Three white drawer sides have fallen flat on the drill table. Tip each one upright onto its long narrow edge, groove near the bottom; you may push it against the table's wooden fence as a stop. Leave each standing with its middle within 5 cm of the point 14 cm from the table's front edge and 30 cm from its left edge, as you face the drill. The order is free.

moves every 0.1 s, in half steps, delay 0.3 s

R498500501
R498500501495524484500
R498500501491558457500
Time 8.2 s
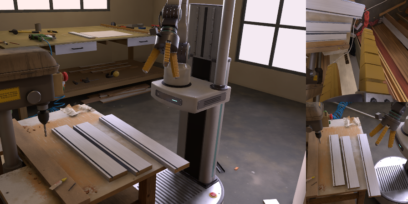C521 R510568500486581443591488461101e531483589

R497500500487580442500
R497500500486586438500
R484510502487572452500
R461528504491546474500
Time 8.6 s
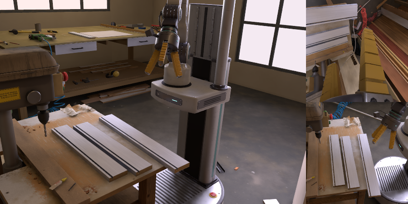C521 R510568500486581443572468438101e531483589

R438546504494532489500
R424556505494532492500
R418560507494534492500
R413560507492534493500
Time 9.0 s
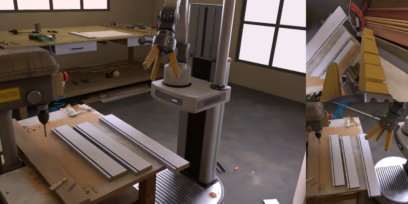C521 R505572500483580442526447419101e530483587

R409562508492534493500
R409564508491534492500
R409564505490534493500
R408562501490532493500
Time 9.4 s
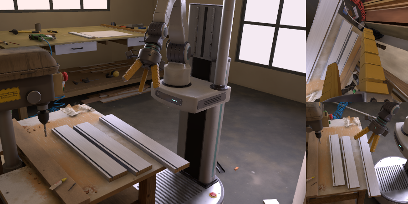C521 R488586501474579444501442418101e523486576

R406560495491530494500
R406558488491528494500
R408556481491526494500
R411554474491524494500
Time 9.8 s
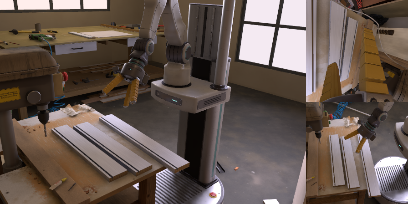C521 R469600501465577446478438425101e510494563

R412552466492520496500
R413550460492518496500
R414546455492516496500
R417544449490514497500
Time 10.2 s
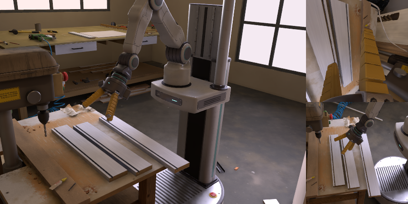C521 R450612496459575449461434435101e496506553

R419542448490514497500
R422542449492514496500
R431536454493512498500
R443530463493508498500
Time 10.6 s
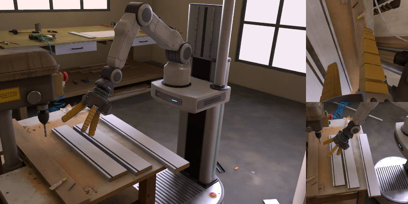C521 R432623485455573449452432445101e486521545

R462518476
R486504491498502501500
hold
R500496500
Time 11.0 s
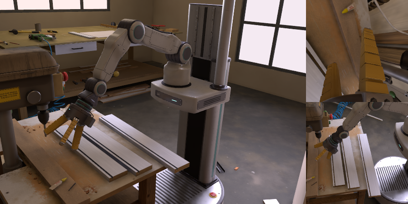C521 R418631476453572450446431452101e479537541

R500498500500500500500
hold
hold
hold
hold
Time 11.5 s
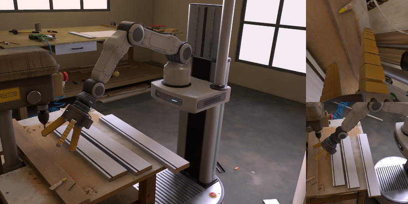C521 R417631475453572449446431452101e478539540

R498498501
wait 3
R500500503
Re499498498
Re498496497
Re496496495
Re495496494
Re495494494
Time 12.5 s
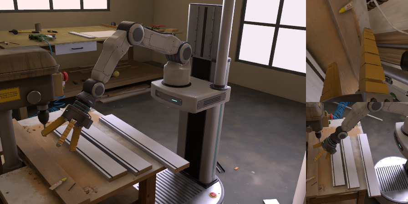C521 R417631475453572450446431452101e478539540

Re495494494
R501502502e495496494
Re495496494
Re495496494
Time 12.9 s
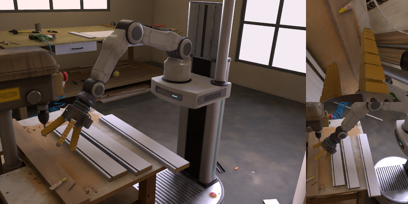C521 R417631475452572450446431452101e477538539

Re495494496
Re495496496
Re498496497
R500498503e498496497
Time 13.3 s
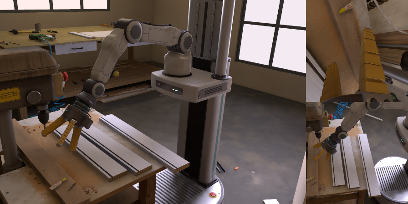C521 R417631475453572450446431452101e476537538

Re498496497
Re496498498
hold
hold
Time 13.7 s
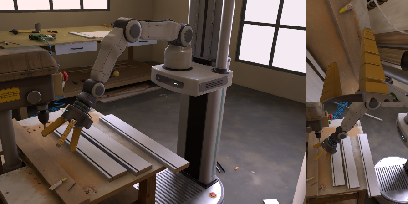C521 R417631475453572450446431452101e475536537

hold
hold
hold
hold
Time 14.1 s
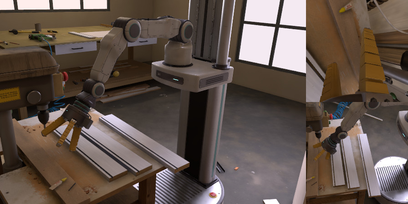C521 R417631475452572450446431452101e475535537

R501512502
R503526500
R506532505
R509526508500500500500
R514520515504500495500
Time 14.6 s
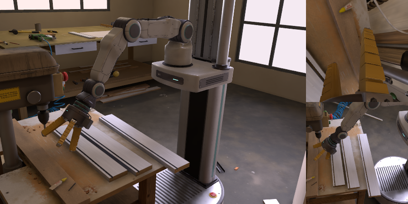C521 R417632475452572449446431452101e475536537

R519510518508500491500
R526502525507500492500
R538502534
R543502541
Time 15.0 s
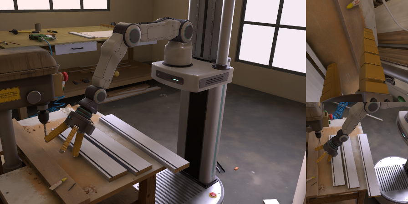C521 R420638477454573450445432452101e475540537

R545502541
R545502541
R540500537
R534502532502500499500
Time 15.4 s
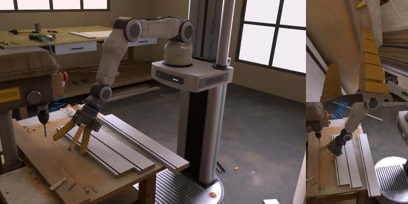C521 R426638483456576452443435450099e475534537

R525502524
R515502514
hold
hold
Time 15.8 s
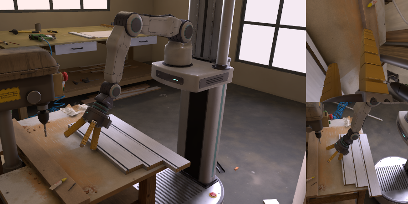C521 R434638490456576452443435450099e476530536

R504500505502500499500
hold
hold
R505500506
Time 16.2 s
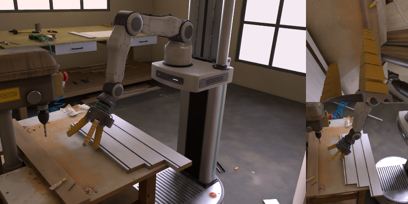C521 R436639491456576452443435450100e476529536

R509500508
R509502508
hold
hold
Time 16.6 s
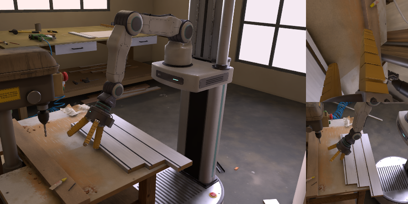C521 R436638492456576452443435449099e477529536

hold
hold
R500482503
R504464502502500499471
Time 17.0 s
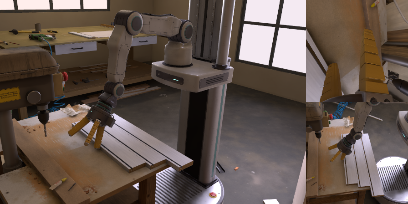C521 R437639492456576452443435449100e477529536

R531464515502498499500
R561478532502494499500
R581484542503492498500
R585484544503490498500
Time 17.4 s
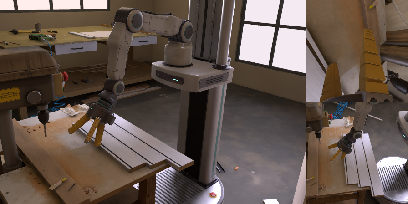C521 R437635493457577452443436449101e477525537

R588488544503490498500
R589492549503490498500
R585496551503490498500
R583502555503492498500
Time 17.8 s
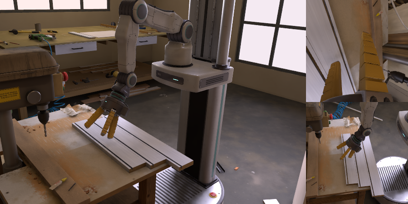C521 R453631501461578452445438445086e482517536

R581510559502492496500
R577518563504494495500
R574522562504494495500
R570524560502492496500
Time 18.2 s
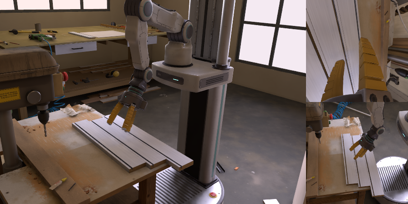C521 R472630512465580451448440439071e487516533

R557532550
R539534536500496497500
R520522517
R506508505500498500500
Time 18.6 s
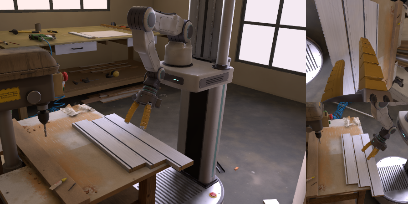C521 R489634525470582451449443435071e490526527

hold
hold
hold
hold
